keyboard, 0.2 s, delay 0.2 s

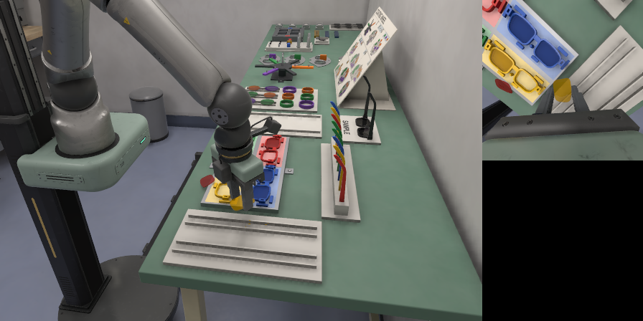R -13 468 628, 6 99 14, 60 8 -80, 34. Camera 522, -1 51 86, 100 3 0

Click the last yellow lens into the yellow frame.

> a13 w30 k2 q15 l1 x3
